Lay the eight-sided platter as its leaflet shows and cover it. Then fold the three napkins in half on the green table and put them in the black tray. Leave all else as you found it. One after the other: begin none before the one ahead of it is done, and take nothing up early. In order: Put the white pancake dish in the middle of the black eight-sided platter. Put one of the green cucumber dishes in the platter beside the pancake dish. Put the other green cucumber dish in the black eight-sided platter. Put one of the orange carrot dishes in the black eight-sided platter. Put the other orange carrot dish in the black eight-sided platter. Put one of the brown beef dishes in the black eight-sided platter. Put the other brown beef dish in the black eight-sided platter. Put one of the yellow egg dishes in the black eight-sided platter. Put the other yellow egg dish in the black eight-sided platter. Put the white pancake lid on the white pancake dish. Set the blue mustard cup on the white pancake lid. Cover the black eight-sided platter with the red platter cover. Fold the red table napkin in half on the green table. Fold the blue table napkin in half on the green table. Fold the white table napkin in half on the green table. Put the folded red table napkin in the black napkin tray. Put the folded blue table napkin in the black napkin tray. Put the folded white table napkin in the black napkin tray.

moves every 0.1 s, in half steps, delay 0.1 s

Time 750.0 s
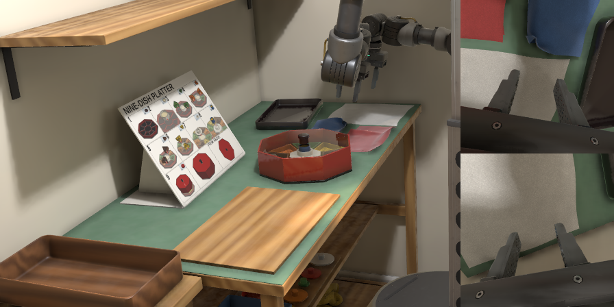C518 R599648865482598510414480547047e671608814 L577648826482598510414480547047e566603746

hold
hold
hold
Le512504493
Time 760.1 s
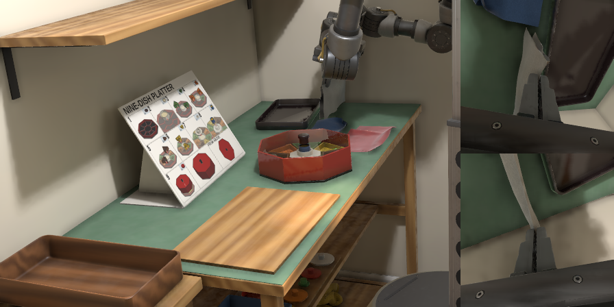C518 R581638882479595523413471540002e660604833 L562639841479595522413472540002e565601753

hold
hold
hold
hold
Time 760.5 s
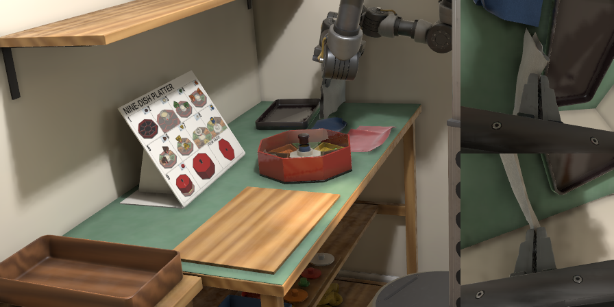C518 R581638882479595523413471540002e660604833 L562639841479595522413472540002e565601753

hold
hold
R503502499 L504502498
R507506497 L508506495
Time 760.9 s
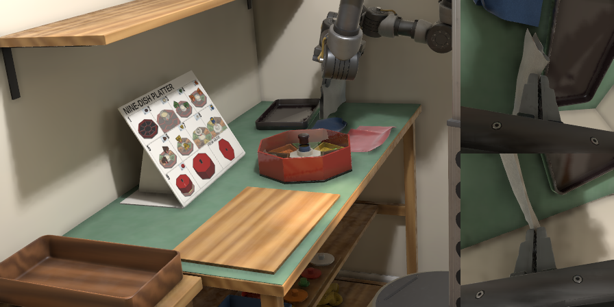C518 R581638882479595523413471540002e660604833 L562639841479595522413472540002e565601753

R514510493 L514510493
R521514490 L519514489
R528518487499500497500 L526518486
R530522486 L530520484499498497500
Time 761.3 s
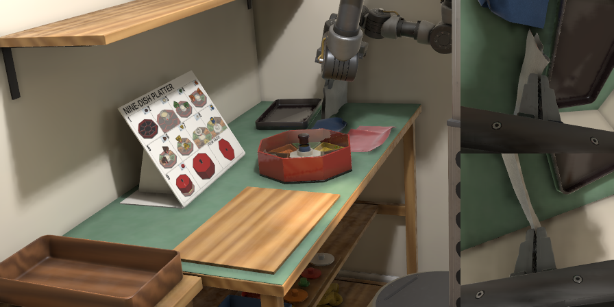C518 R584640880479595523413471540002e662605832 L565641840479595522413472540002e565601752

R530522486 L530522484
R530522486498500499500 L530524484498500496500
R530522486498500496500 L530524484
R531524485 L530524484498500496500
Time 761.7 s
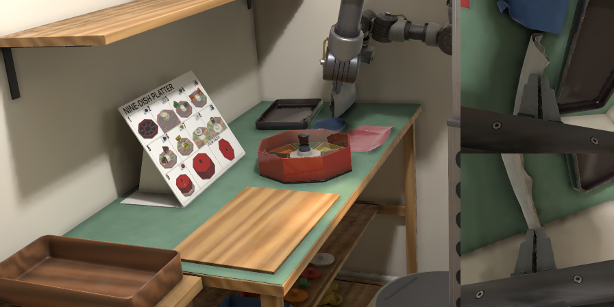C518 R589644878481595523412473540002e668606829 L570644837480596522412473539002e566602750

R530524486498500496500 L529522485498500496500
R531524485498500496500 L531524485498500496500
R530522486 L531524485498500496500
R530524486501500496500 L530524484498500496500
